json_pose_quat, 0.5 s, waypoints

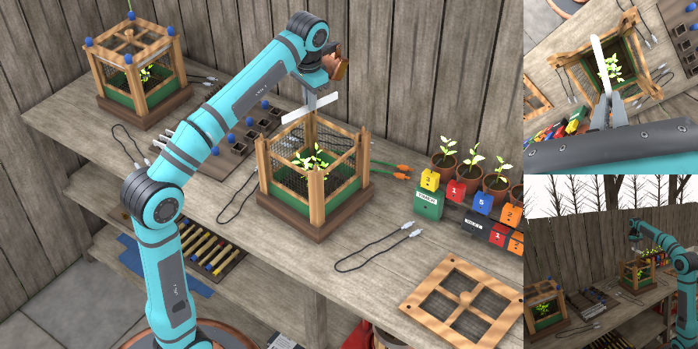R 600 -74 1217, 0 0 -100, 29 96 0, 7. Base. Camera -481 -971 2298, 51 52 -69, 66 -75 -9
{"arm": {"position": [0.600, -0.074, 1.217], "rotation": [0.000, 0.147, 0.989, 0.003], "gripper": 0.007}, "base": [0.000, 0.000, 0.000]}

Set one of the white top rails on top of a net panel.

{"arm": {"position": [0.595, -0.177, 1.163], "rotation": [-0.003, 0.031, 1.000, -0.001], "gripper": 0.000}}
